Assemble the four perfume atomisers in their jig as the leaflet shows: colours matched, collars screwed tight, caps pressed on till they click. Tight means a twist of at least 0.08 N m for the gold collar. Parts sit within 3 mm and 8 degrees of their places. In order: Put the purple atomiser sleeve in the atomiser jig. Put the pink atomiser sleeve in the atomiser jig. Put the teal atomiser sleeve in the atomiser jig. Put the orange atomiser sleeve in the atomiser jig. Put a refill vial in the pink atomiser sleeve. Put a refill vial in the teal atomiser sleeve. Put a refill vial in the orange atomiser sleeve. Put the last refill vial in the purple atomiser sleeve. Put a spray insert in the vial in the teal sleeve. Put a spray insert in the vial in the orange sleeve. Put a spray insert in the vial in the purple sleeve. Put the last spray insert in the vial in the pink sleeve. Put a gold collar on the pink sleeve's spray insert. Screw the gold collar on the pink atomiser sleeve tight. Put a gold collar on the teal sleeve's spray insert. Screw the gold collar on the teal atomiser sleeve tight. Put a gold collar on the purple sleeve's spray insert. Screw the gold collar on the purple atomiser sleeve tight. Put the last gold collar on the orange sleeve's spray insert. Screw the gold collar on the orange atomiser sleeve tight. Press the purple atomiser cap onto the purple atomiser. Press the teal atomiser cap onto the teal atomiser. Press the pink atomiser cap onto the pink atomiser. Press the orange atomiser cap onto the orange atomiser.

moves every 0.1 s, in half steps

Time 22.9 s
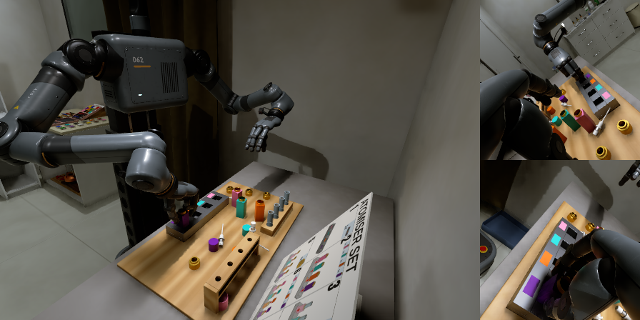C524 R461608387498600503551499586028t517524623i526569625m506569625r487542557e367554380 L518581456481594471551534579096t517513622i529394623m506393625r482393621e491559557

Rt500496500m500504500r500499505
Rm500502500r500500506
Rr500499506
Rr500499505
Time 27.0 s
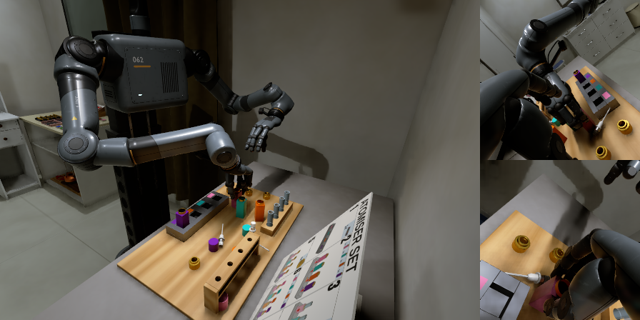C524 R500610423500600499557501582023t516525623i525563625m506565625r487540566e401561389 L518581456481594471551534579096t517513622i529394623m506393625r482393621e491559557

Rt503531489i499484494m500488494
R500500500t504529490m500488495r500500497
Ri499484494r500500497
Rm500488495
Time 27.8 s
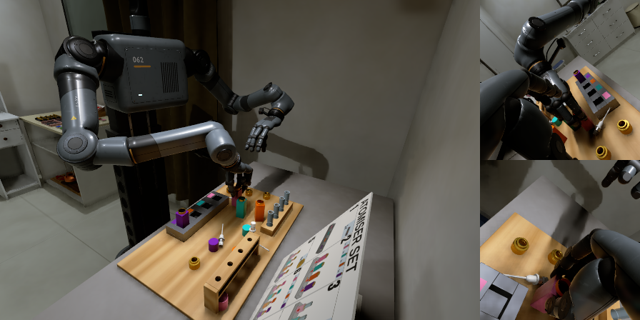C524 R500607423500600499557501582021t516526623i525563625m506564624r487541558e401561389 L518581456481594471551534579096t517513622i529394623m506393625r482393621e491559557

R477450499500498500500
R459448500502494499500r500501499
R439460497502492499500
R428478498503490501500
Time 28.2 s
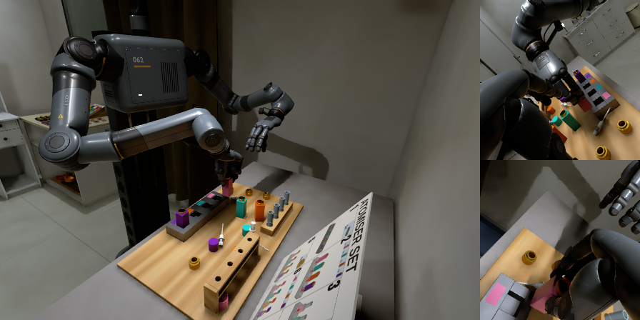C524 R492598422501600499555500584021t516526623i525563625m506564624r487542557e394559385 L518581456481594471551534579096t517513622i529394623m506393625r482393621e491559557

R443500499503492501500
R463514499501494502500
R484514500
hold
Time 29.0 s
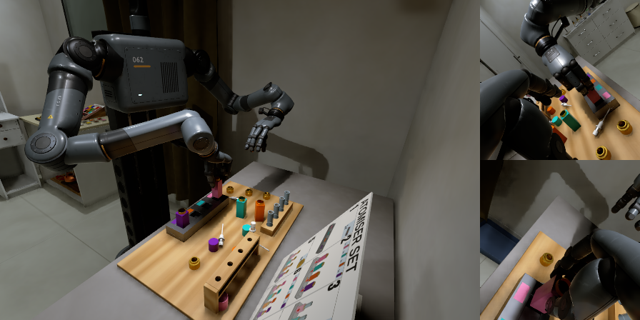C524 R483600423498600501553500585021t516526623i525563625m506564624r487542557e387560384 L517581456481594471551534579096t517513622i529394623m506393625r482393621e491559557

R502512504
R499514503
R498514501
R500512500
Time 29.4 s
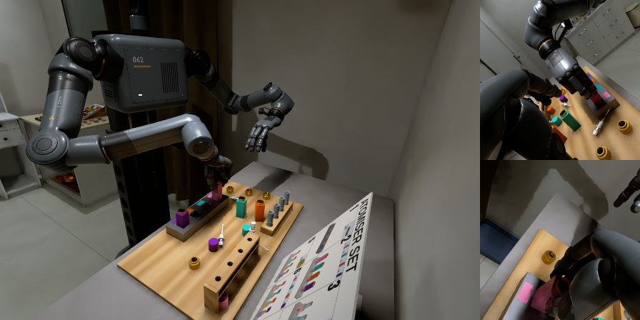C524 R483603423497600502555500583021t516526623i525563625m506564624r487542557e386561385 L518581456481594471551534579096t517513622i529394623m506393625r482393621e491559557

R500508500
R500502500500502500500
hold
hold
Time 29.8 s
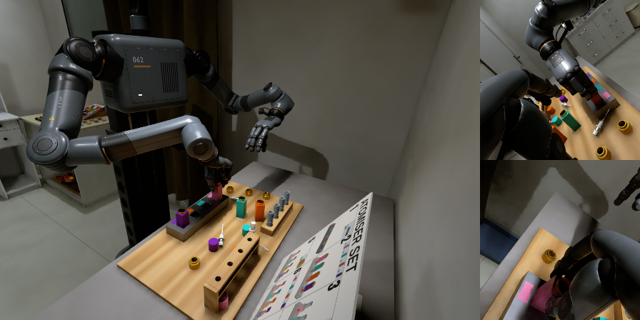C524 R483604423498600502556500583021t516526623i525563625m506564624r487542557e386561386 L518581456481594471551534579096t517513622i529394623m506393625r482393621e491558557

R499514498
R500526500
R500520500
hold
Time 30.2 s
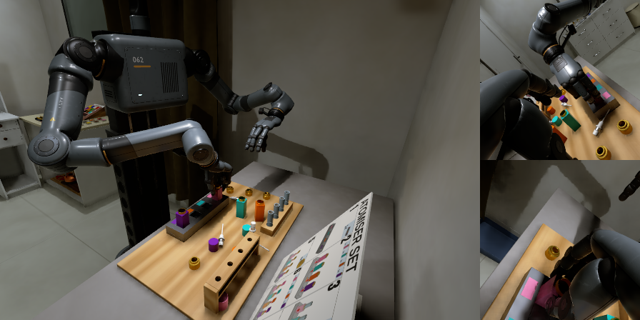C524 R483607423498600502556500583021t516526623i525563625m506564624r487542557e386562386 L518581456481594471551534579096t517513622i529394623m506393625r482393621e491559557

hold
Rt505529490i499483494r500501499
Rt504522494i499487496m500491497
Rt501508499i500496499m500497499r500499500
Rt499500500i500501500m500501500r500499501
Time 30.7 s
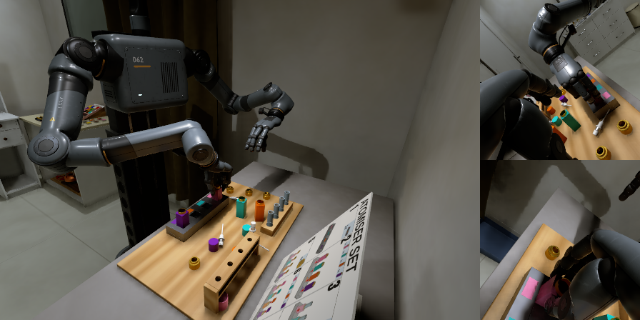C524 R483607423498600502556500583022t516526623i525563625m506565624r486543556e386562386 L518581456481594471551534579096t517513622i529394623m506393625r482393621e491558557

Rt500499500i500501500m500501500
Rt500499500i500502500m500502500
Rt500498500i500502500m500502500
Rt500495499i501507499m500506499r500500501
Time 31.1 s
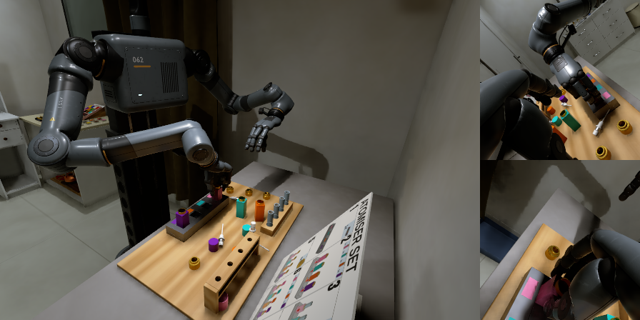C524 R483607423498600502556500583028t516523624i525567625m506568625r487542557e386562386 L518581456481594471551534579096t517513622i529394623m506393625r482393621e491559557

Rt501495500i501507500m500505500r500499505
Rt501498500i501505499r500499505
Rt501501501i500502500r500499506
Rt500502500r500499505
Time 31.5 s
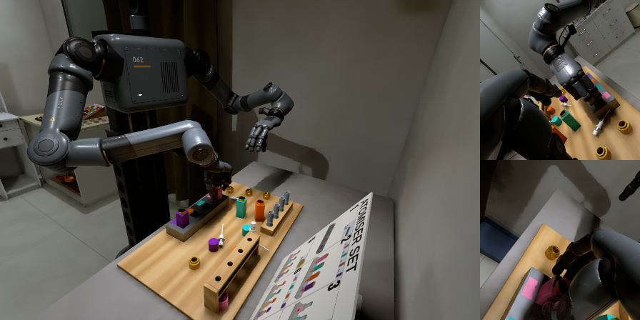C524 R483607423498600502556500583036t517520624i526573625m506572625r487541564e386562386 L518581456481594471551534579096t517513622i529394623m506393625r482393621e491559557

hold
R500498500r500500502
R500482500
R500464500
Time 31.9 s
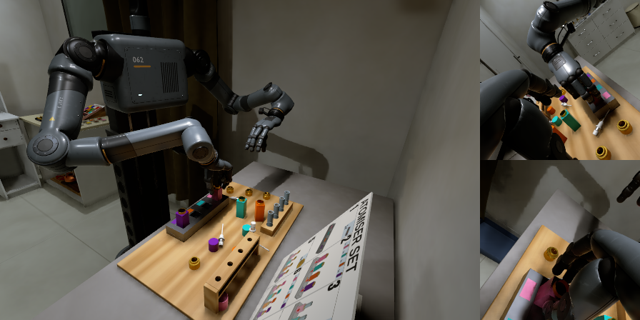C524 R483605423498600502556500583035t516521623i526573625m506572625r487540566e386562386 L518581456481594471551534579096t517513622i529394623m506393625r482393621e491559557

R505460497500498500500
R515466490500494500500t500499500m500501500
R538480477499488498500
R560494463499484498500
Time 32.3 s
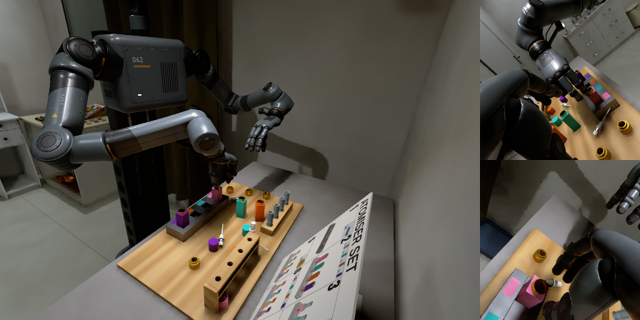C524 R488599419498600501550500586036t516521623i526573625m506573625r487540566e391559384 L517580456481594471551534579096t517513622i529394623m506393625r482393621e491559557

R573502454497480499500
R573504451496480497500
R559504461496484497500
R539502475499488498500
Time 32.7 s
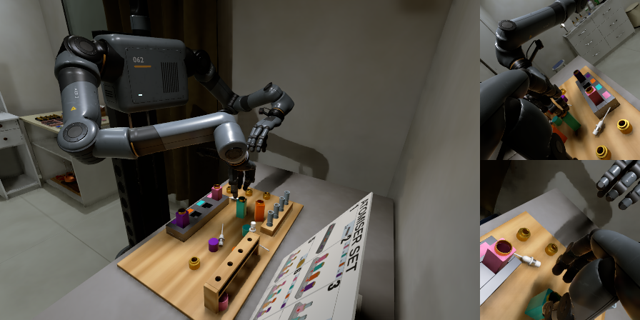C524 R503600410499600499538501592036t516520623i526573625m506573625r487540566e408553384 L518581456481594471551534579096t517513622i529394623m506393625r482393621e491558557

R518500488499494498500
hold
hold
R500500500500500500500
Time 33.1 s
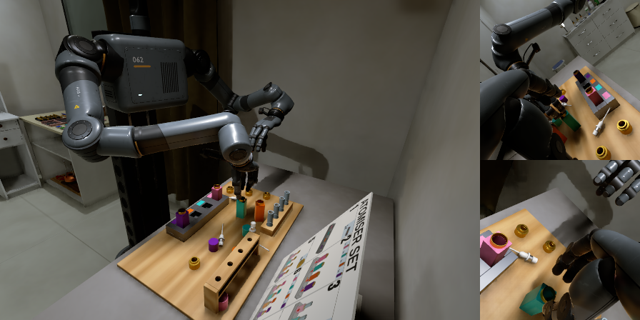C524 R504600409499600499537501593036t516520623i526573625m506573625r487540566e411552384 L518581456481594471551534579096t517513622i529394623m506393625r482393621e491558557

hold
R500510500
R499530498500498500500
R499542498
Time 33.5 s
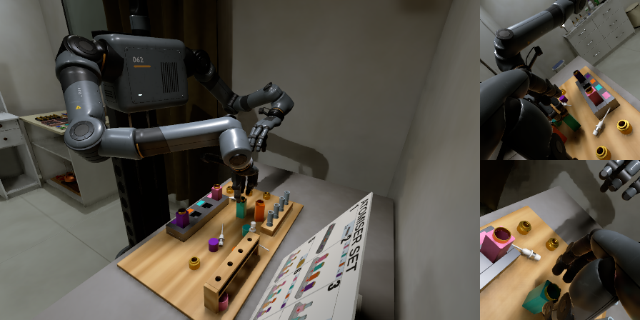C524 R504604408499600499536501593036t516520623i526573625m506573625r487540566e411552385 L518581456481594471551534579096t517513622i529394623m506393625r482393621e491559557

R500546500
R500536500t500505500i499494500m500495500
R498516501
R500502500t500505500i499494500m500495500
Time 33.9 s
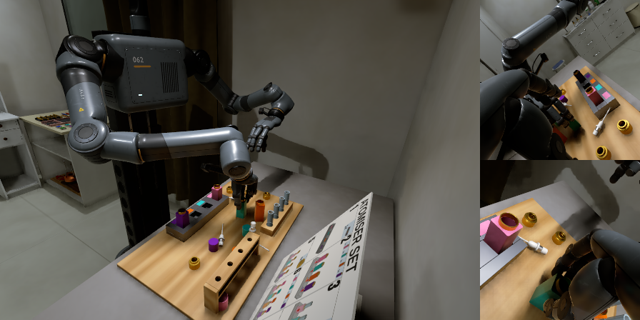C524 R504610409499600499535501593027t516525623i525568625m506569625r487540566e411554387 L518581456481594471551534579096t517513622i529394623m506393625r482393621e491559557

Rt500504500i499494500m500495500
Rt500504500i499494500m500495500
Rt500499500i500499499m500498500
Rt501511497i500494498m500496498r500500499
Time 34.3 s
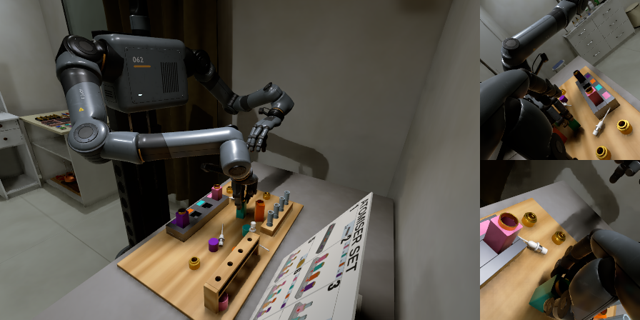C524 R504610408499600499536501593025t516524624i525565625m506566625r487540566e411554387 L518581456481594471551534579096t517513622i529394623m506393625r482393621e491558557

Rt503522493i499489496m500492496r500500497
Rt504530489i499485495m500488494
Rt503528490m500488495r500500497
Ri499484495m500487495r500500497
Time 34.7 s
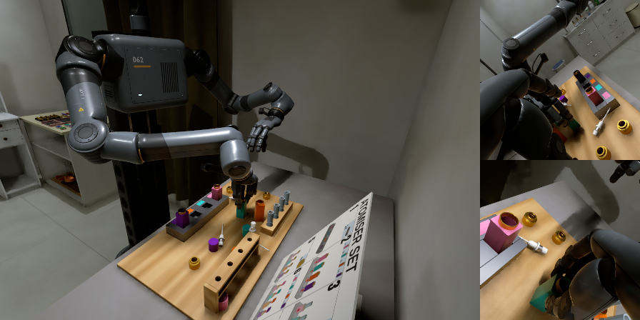C524 R504610408499600499536501593021t516527623i525565625m506565624r487540563e411554387 L518581456481594471551534579096t517513622i529394623m506393625r482393621e491559557

Rr500500497
Rr500500497
hold
R498490501500498500500r500501497
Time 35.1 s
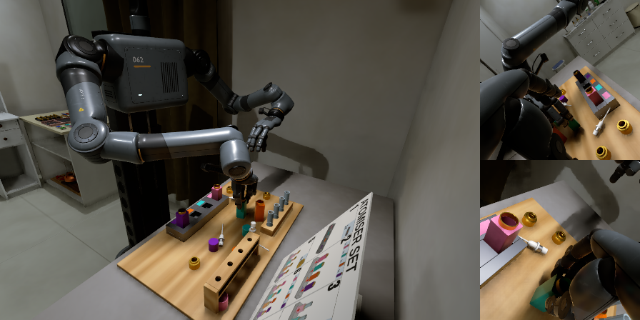C524 R504610408499600499535501594021t516527623i525565625m506565624r487540560e411554387 L518581456481594471551534579096t517513622i529394623m506393625r482393621e491559557

R494476501500494500500
R485468501500478500500
R469468501500454500500r500501499
R454470502500434500500
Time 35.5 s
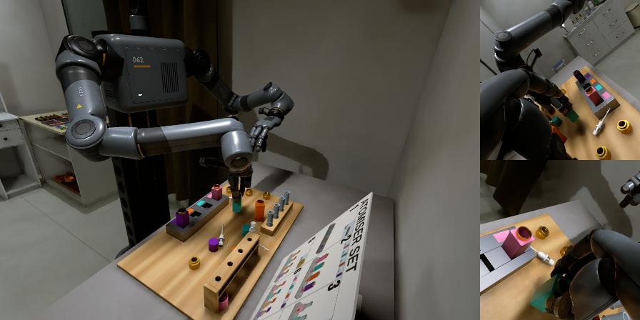C524 R499603409500600499511501599021t516527623i525565625m506565624r487542557e412551385 L518581456481594471551534579096t517513622i529394623m506393625r482393621e491559557

R445474503501420502500
R438478504501412502500
R438480504501410502500e518468488
R440484503501410502500e521444475
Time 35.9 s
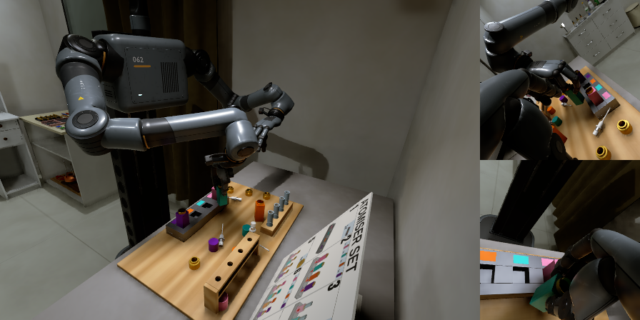C524 R486599409500600500449500586021t516527623i525565625m506565624r487542557e415546382 L518581456481594471551534579096t517513622i529394623m506393625r482393621e491558557

R442490502499414503500e523426467
R449498503500428504500e519430472
R462508502502450504500e514452483
R478508501501470502500e510472493
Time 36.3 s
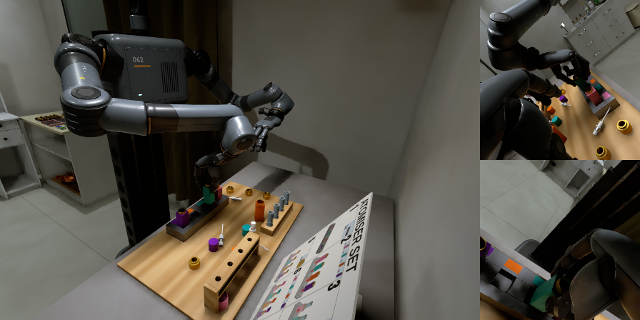C524 R477599410499600500417499555021t516527623i525565625m506565624r487542557e419532376 L518581456481594471551534579096t517513622i529394623m506393625r482393621e491558557

R491504500
hold
hold
R499506498501504502500
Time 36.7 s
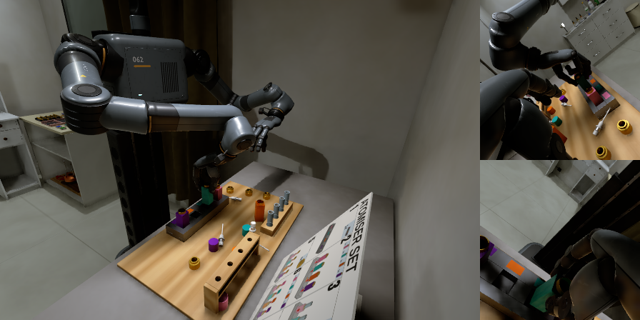C524 R476599410498600500414498551021t516527623i525565625m506565624r487542557e419531376 L518581456481594471551534579096t517513622i529394623m506393625r482393621e491558557

R495512496501506502500
R496514497
R499514498
R500514500
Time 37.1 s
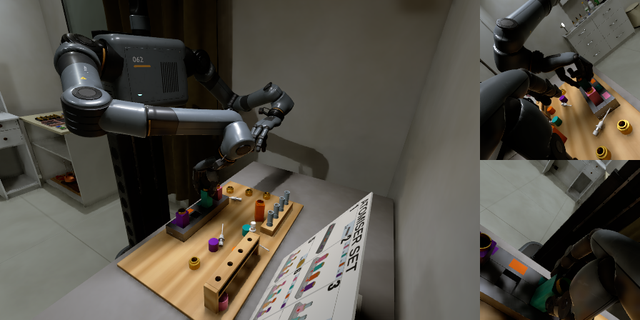C524 R475602409497600500415498553021t516527623i525565625m506565624r487542557e419533376 L518581456481594471551534579096t517513622i529394623m506393625r482393621e491558557

R500514500t505527491r500501499
hold
hold
hold
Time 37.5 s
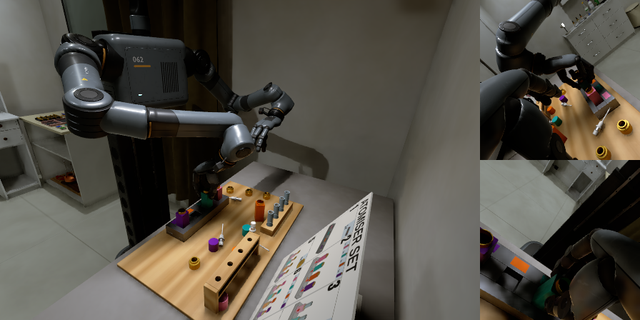C524 R475604409497600500415498553021t517527623i525565625m506565624r486543556e419533377 L518581456481594471551534579096t517513622i529394623m506393625r482393621e491558557

R498514501
R498526501
R500520500
R500506500
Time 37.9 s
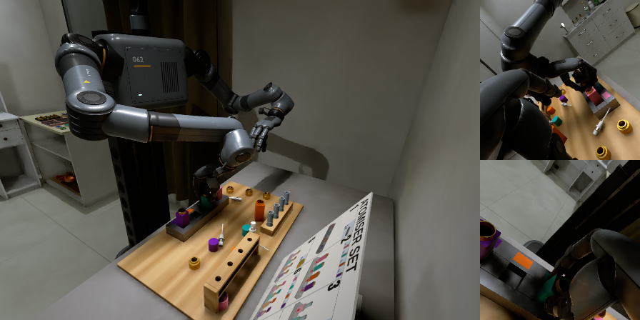C524 R475607409497600500415498553021t517527623i525564625m506565624r486543556e419535378 L518581456481594471551534579096t517513622i529394623m506393625r482393621e491558557

hold
hold
Rt502514497i499492498m500494498
Rt501500500i500499500m500499500
Rt500499500i500501500m500501500
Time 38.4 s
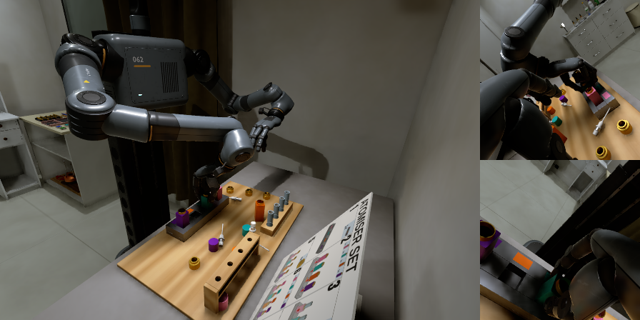C524 R475607409498600500415498553024t517525624i525565625m506565625r486543556e419535378 L518581456481594471551534579096t517513622i529394623m506393625r482393621e491558557

Rt500499500i500502500m500502500
Rt500499500i500502500m500502500
Rt500498500i500503500m500503500
Rt500495500i501506500m500505500r500498504
Rt500497500r500497506
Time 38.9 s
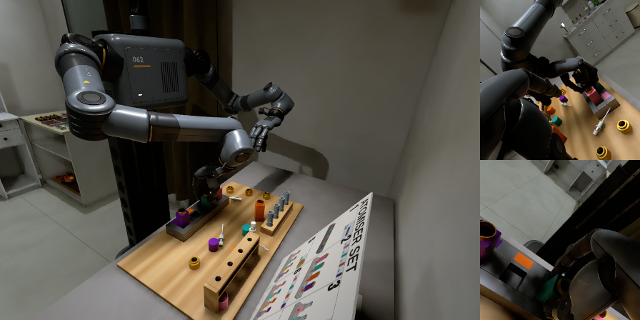C524 R475608409497600500415498553030t517523624i526569625m506569625r486543557e419535378 L518581456481594471551534579096t517513622i529394623m506393625r482393621e491558557

Rr500498507
Ri500501500r500499506
R500500500r500500504
Rr500500503
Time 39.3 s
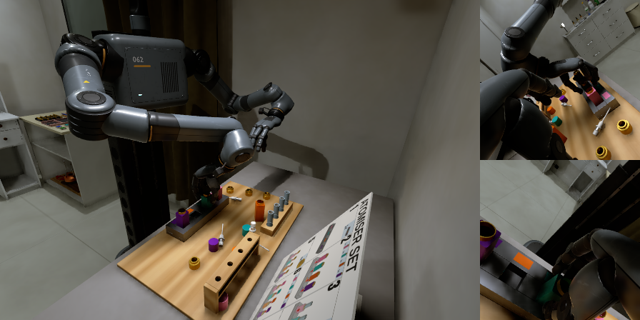C524 R475608409497600500415498553035t517521623i526573625m506572625r487540565e419535378 L518581456481594471551534579096t517513622i529394623m506393625r482393621e491558557

R500490500
R500472500
R502456499500502500500
R506452499500504500500
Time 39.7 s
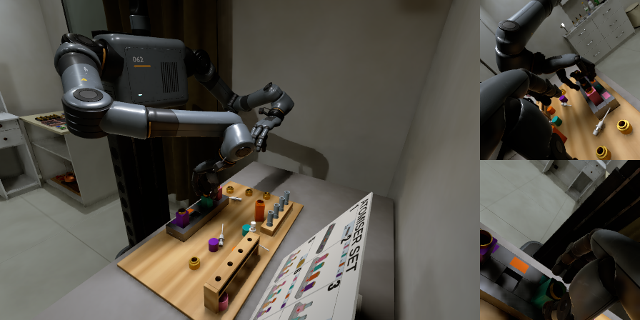C524 R476602409498600500415498553035t517521623i526573625m506572625r487540567e419533377 L518581456481594471551534579096t517513622i529394623m506393625r482393621e491558557

R521458497501514497500t500499500m500501500
R543470495503528494500
R566484491504542491500e515494508
R587496489506556490500e524496514
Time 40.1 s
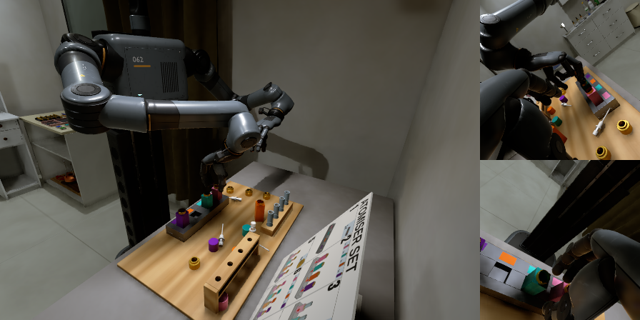C524 R485595408502600502428500569036t517520623i526573625m506573625r487540567e420531377 L518580456481594471551534579096t517513622i529394623m506393625r482393621e491558557

R598506488507564487500
R601512488508566485500
R596516489506562485500
R586516490504556486500
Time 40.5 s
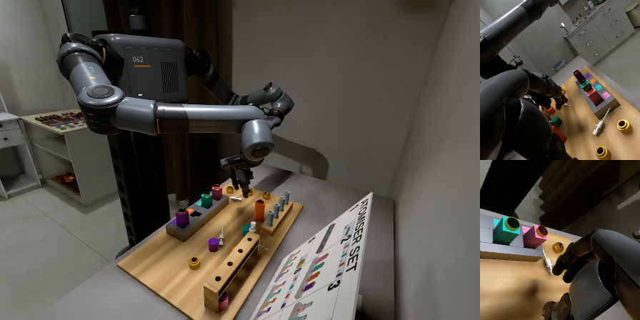C524 R506598405512599503468502595036t517520623i526573625m506573625r487540567e426532382 L518581456481594471551534579096t517513622i529394623m506393625r482393621e491558557

R569514492504544486500
R547512495501530490500
R528508496502520495500
R511504499
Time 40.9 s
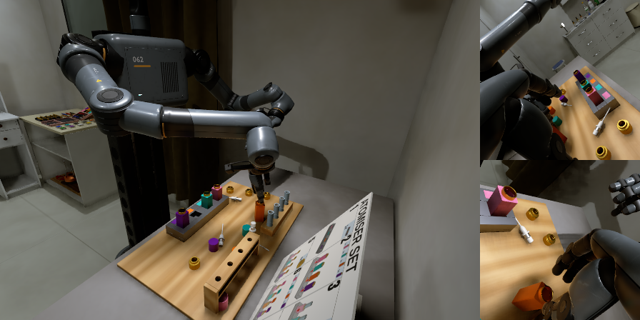C524 R518600404519598501493501600036t517520623i526573625m506573625r487540567e429534385 L518581456481594471551534579096t517513622i529394623m506393625r482393621e491558557

R502502499
hold
hold
R498520501499498498500
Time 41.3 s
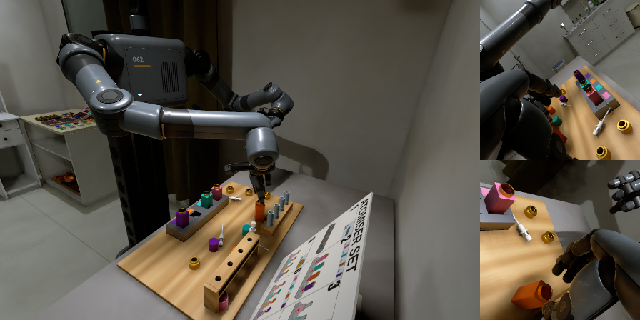C524 R518600404520598500493501600036t517520623i526573625m506573625r487540567e429534385 L518581456481594471551534579096t517513622i529394623m506393625r482393621e491558557

R498540501
R500548500
R500542500t500503500i500495500m500497500e510508515
R500526500t500505500i499493500m500495500
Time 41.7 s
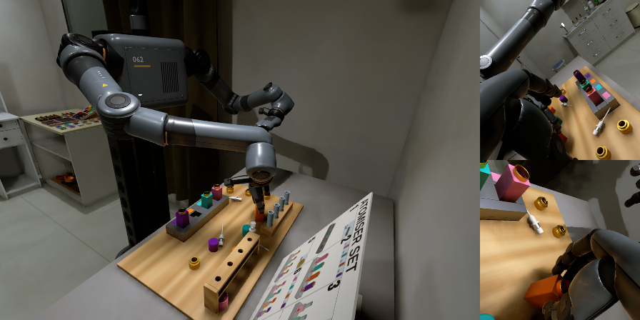C524 R518610404520598501493501600033t517521623i526570625m506572625r487540567e430537388 L518581456481594471551534579096t517513622i529394623m506393625r482393621e491558557

R500508500t500505500i499493499m500495500
Rt500504500i499493499m500495500
Rt500504500i499494500m500495500
Rt500499500i500499500m500495500
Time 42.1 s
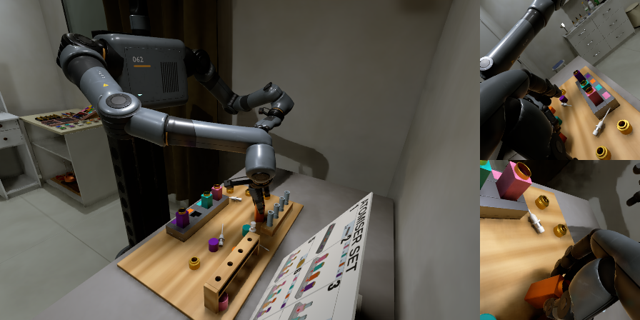C524 R518610404520598500493501600024t516524624i525564625m506566625r487540567e430537388 L518581456481594471551534579096t517513622i529394623m506393625r482393621e491558557

Rt500501500i500499500m500499500
Rt501513497i500494498m500496498r500500499
Rt502524493i499489496m500492496r500500497
Rt503530490i499485495m500487494
